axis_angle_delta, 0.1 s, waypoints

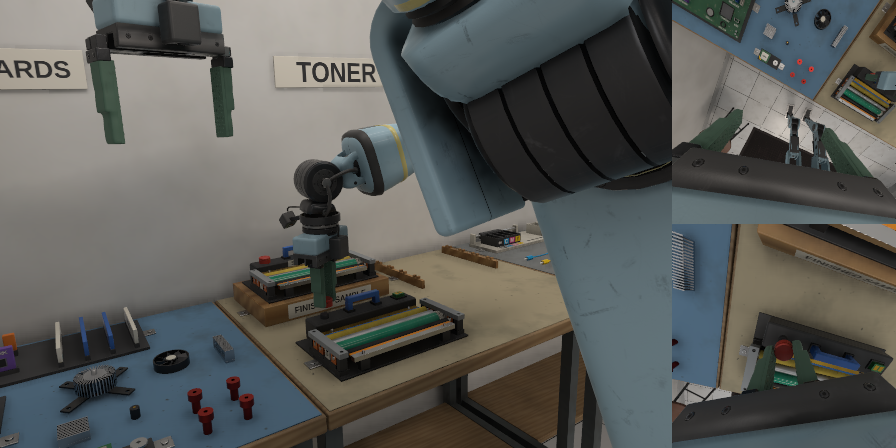R 537 -26 83, 0 0 -100, 24 -97 0, 25. L 426 284 387, 0 0 -100, 0 -100 0, 110. Base. Camera -39 533 384, 68 -70 -21, -73 -69 -5

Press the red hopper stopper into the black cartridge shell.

right position: 0.3 0.2 -1.1; rotation: 0.12 -0.99 -0.11 0.3; gripper: 0.0
left position: 0.0 0.0 0.0
base: 0.0 0.0 0.0
